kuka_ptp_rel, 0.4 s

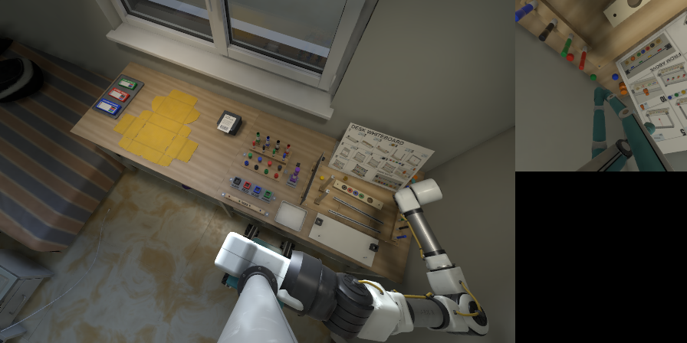R joints 34 68 -51 108 39 -78 22, 572 -519 233, 33 -33 -89, 91 34 22, 48, tips 0 79 173, -2 8 213, -1 -3 212. Torso joints 508. Base. Camera 26 12 1261, 33 16 -93, 42 -91 -1

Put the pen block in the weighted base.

PTP_REL {A1 -2.58, A2 -1.02, A3 3.45, A4 -0.07, A5 -0.89, A6 -0.84, A7 -1.10}
GRIP(45.4)
SET_torso({t1 -33.9})
